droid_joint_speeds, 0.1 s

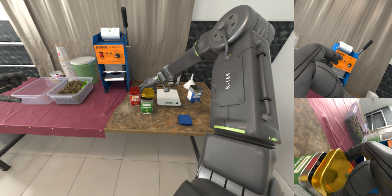R joints -26 140 -18 95 -139 -22 -129, 549 -459 152, 33 -27 -90, 73 68 7, 76, tips 12 -4 105, 20 84 105, 6 85 105, -8 35 47, -18 35 43. L joints 56 17 -18 87 95 -55 28, 588 24 350, -21 -97 -16, -88 25 -39, 81, tips 13 10 103, 18 -89 104, 3 -89 105, -11 -90 102, -24 -88 86. Torso joints 574. Camera 120 -60 513, 61 -55 -57, -67 -74 0

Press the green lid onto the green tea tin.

[0.00, 0.00, 0.00, 0.00, 0.00, 0.00, 0.00, 0.24, 0.000, 0.000, 0.000, 0.000, 0.000, 0.000, 0.000, 0.000, 0.000, 0.000, 0.000, 0.000, 0.000, 0.000, 0.000, 0.00, 0.00, 0.00, 0.00, 0.00, 0.00, 0.00, 0.00, 0.000, 0.000, 0.000, 0.000, 0.000, 0.000, 0.000, 0.000, 0.000, 0.000, 0.000, 0.000, 0.000, 0.000, 0.000, 0.000]
